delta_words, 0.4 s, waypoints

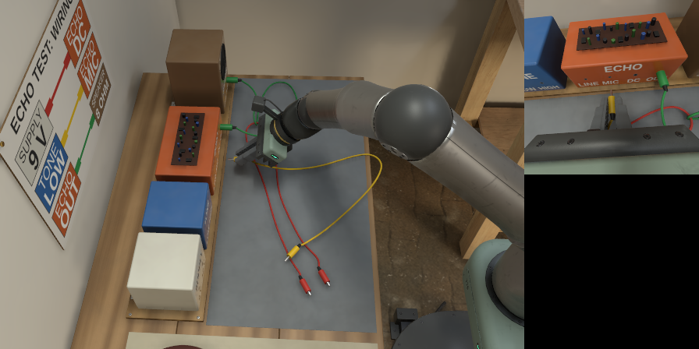R -70 957 749, -71 70 4, 6 0 100, 10. Camera 1013, -2 81 59, 100 3 0

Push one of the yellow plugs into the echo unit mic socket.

R left 11 away 1 tipleft 1 close 10
